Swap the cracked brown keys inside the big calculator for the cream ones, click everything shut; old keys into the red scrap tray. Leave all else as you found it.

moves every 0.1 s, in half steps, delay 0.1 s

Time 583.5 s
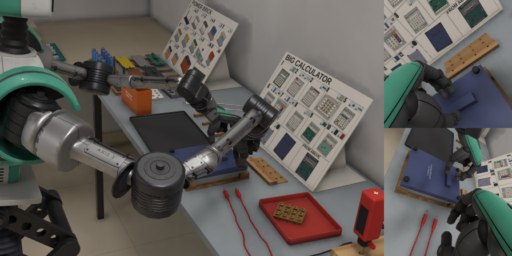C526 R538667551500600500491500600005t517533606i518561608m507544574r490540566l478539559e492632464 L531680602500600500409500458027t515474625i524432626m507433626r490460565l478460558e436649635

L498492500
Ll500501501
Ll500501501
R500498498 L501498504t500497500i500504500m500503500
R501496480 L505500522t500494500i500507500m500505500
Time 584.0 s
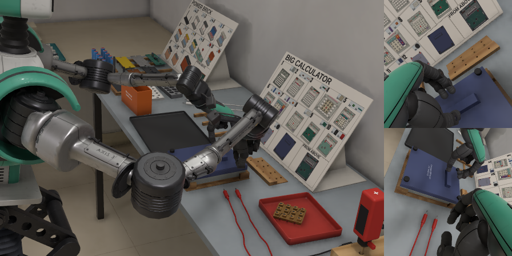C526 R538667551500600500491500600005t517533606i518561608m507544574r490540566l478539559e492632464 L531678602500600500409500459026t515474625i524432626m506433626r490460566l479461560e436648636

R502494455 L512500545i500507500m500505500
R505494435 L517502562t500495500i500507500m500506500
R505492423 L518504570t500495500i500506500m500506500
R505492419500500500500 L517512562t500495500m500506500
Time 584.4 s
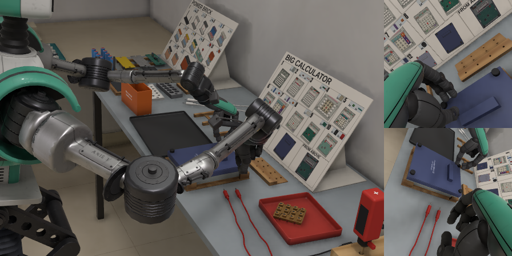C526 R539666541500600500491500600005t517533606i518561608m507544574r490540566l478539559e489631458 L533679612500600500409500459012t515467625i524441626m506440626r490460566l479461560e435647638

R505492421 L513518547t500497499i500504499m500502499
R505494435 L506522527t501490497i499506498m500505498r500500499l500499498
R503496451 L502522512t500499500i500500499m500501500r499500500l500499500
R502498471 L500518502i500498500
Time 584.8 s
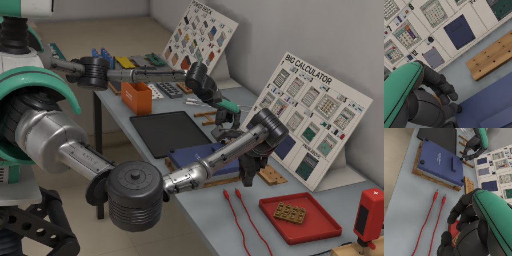C526 R540665526500600500491500600005t517533606i518561608m507544574r490540566l478539559e483629449 L536682621500600500409500459000t516459623i523447625m506445624r490460565l479461559e433647640

L500512500r500500501l500500501
L500508500
hold
hold
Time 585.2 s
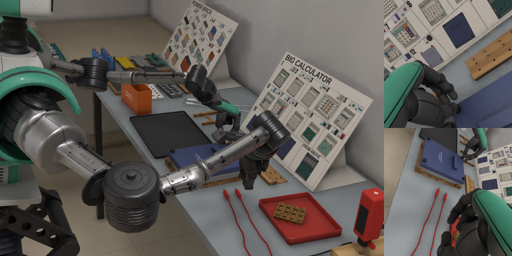C526 R540665523500600500491500600005t517533606i518561608m507544574r490540566l478539559e482628448 L536684621501600500409501459001t515461624i523445625m506445625r490460566l478460560e433648640

Lt500502501
hold
R502500500 Lt500503501
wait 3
L501492492t501504501
L505476481e514484496
L519468459t500501500
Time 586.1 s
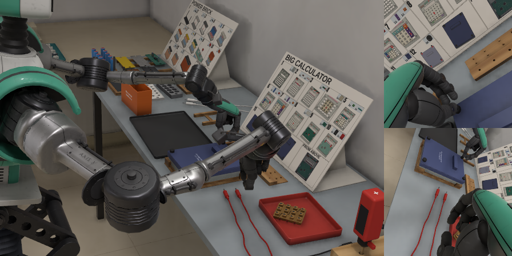C526 R540665523500600500491500600005t517533606i518561608m507544574r490540566l478539559e482628448 L536684620500600500409500459003t515462625i523445625m506445625r490460566l478460560e433648639

R500498500 L528474438t500499499
L537484416t500498499
L542494407
L536506414
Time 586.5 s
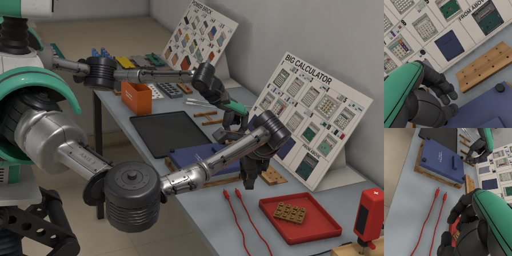C526 R540665523500600500491500600005t517533606i518561608m507544574r490540566l478539559e482628448 L542678608500600500409500459003t515463624i523445625m506445625r490460566l478460560e441644632

L529514431
L518522457
L509526479
L503522494
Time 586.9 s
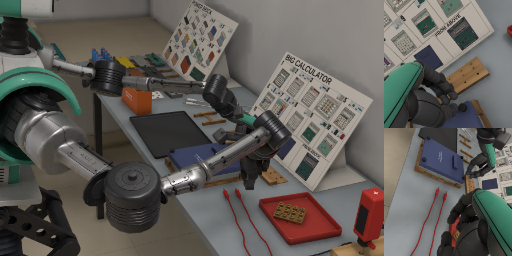C526 R540665523500600500491500600005t517533606i518561608m507544574r490540566l478539559e482628448 L548681593500600500409500459003t515462624i523445625m506445625r490460566l478460560e447642619

L500514500
L500508500
hold
Lt500500501
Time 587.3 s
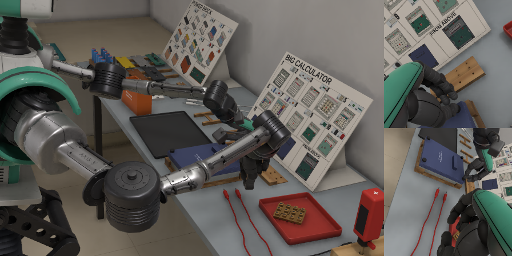C526 R540665523500600500491500600005t517533606i518561608m507544574r490540566l478539559e482628448 L549684592501600500409501459002t515462624i523445625m506445625r490460566l478460560e447643617

hold
L498504500
L492490499
L483476494e495494519
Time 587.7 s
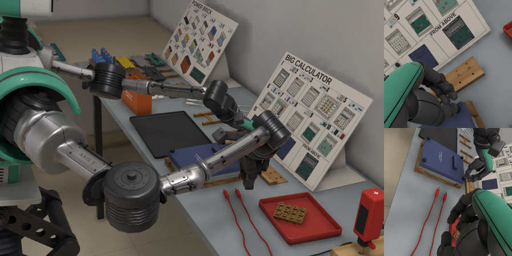C526 R540665523500600500491500600005t517533606i518561608m507544574r490540566l478539559e482628448 L549684592501600500409501459002t515461624i523445625m506445625r490460566l478460560e447643617

L461468483
L438474472
L416486465
L405494459
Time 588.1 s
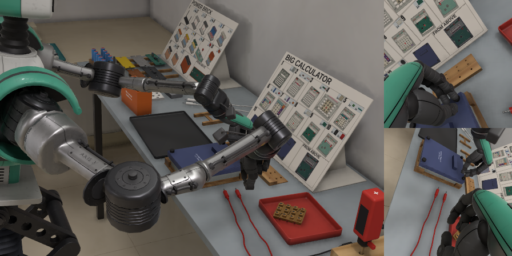C526 R540665523500600500491500600005t517533606i518561608m507544574r490540566l478539559e482628448 L541679589501600500409501459002t515462625i523444625m506445625r490460566l478460560e445645623

L401500455e470528530
L403502457e473522524
L414508462e478522515
L431514469498500502500
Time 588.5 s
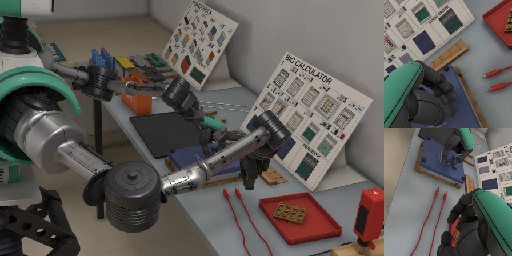C526 R540665523500600500491500600005t517533606i518561608m507544574r490540566l478539559e482628448 L521679580502600500409502459002t515462625i523444625m506445625r490460566l478460560e438651629

L457524480
L479526491
L492522497
L498514498
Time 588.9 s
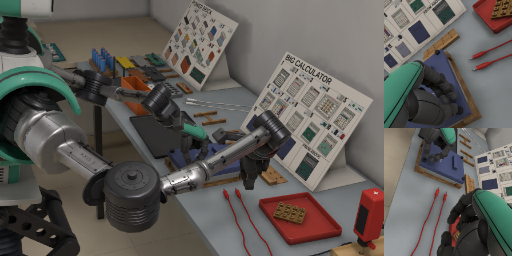C526 R540665523500600500491500600005t517533606i518561608m507544574r490540566l478539559e482628448 L511683575501600500409501459002t515462625i523444625m506445625r490460566l478460560e435655631

hold
L500506500
L500506500
Lt501501499
L500502502
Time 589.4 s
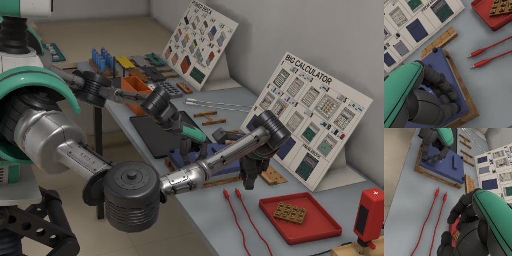C526 R540665523500600500491500600005t517533606i518561608m507544574r490540566l478539559e482628448 L510684575501600500409501459002t515461625i523444625m506445625r490460566l478460560e434656631

L497488506
L492474517
L481468539t500500501
L470474563
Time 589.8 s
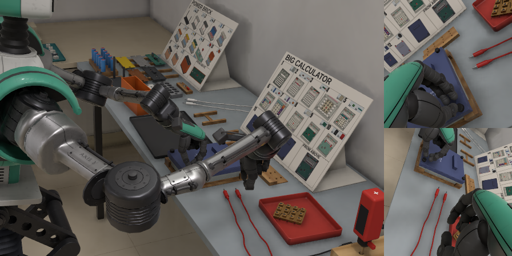C526 R541665523500600500491500600005t517533606i518561608m507544574r490540566l478539559e482628448 L510682577501600500409500459003t515462624i523444625m506445625r490460566l478460560e434655632

L463488584e449492566
L458498593e435490572
L462506586
L469514567
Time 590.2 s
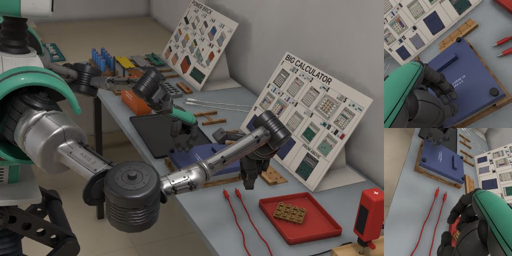C526 R540665523500600500491500600005t517533606i518561608m507544574r490540566l478539559e482628448 L502679593501600500409501459003t515462625i523444625m506445625r490460566l478460560e423654645

L481524541
L491526521
L497522506
L498514502
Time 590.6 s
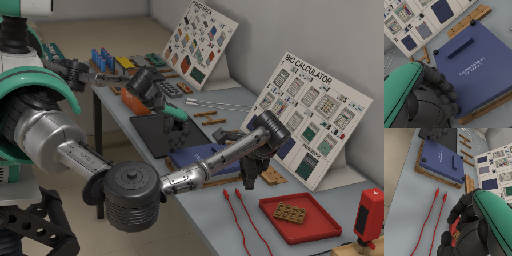C526 R540665523500600500491500600005t517533606i518561608m507544574r490540566l478539559e482628448 L498683603501600499409500459003t515462625i523444625m506445625r490460566l478460560e414654651

hold
L500506500
hold
hold
Rt500497500i499503500 L498482502t500504500i500497500m500497500
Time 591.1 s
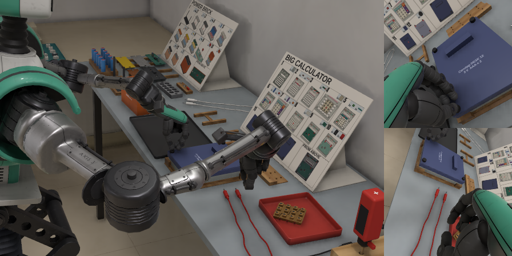C526 R540665523500600500491500600005t517533606i518561608m507544574r490540566l478539559e482628448 L498684603501600499409500459002t515462624i523444625m506445625r490460566l478460560e413655651

Rt500491500i499509500 L497458505t500510500i500492500m500491500
Rt499487501i498513500 L488438516502504500500t500515500i500487500m500486500
Rt498486503i498515503 L476432530502506500500t500516500i500484500m500484500
Rt498489503 L460434546500510500500t500516500i500483500m500483500e459462542
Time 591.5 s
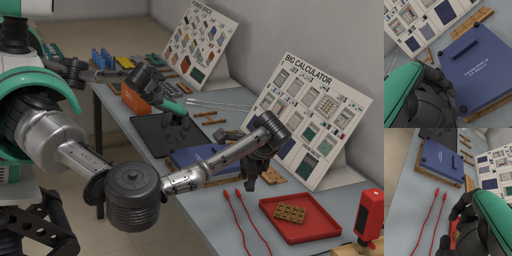C526 R541665523500600500491500600017t517524607i517570608m507544574r490540566l478539559e482628448 L496677605501600500408501460019t515471625i523437625m506436625r490460566l478460560e414652653

L449440558500514500500
L444446564500516500500
L444450562500516502500
L453458551500512502500
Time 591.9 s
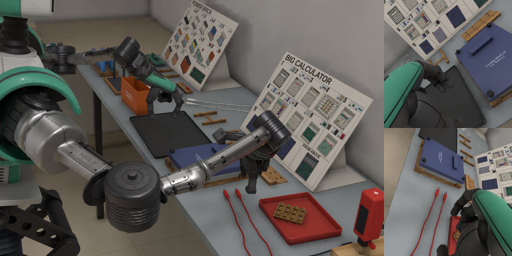C526 R540665523500600500491500600033t515514610i515580611m507544574r490540566l478539559e482628448 L486664616501600500405501468051t515486625i523420625m506420625r490460566l478460560e401645662

L465468537500508500500
L483484521
L495494509498502502500
hold
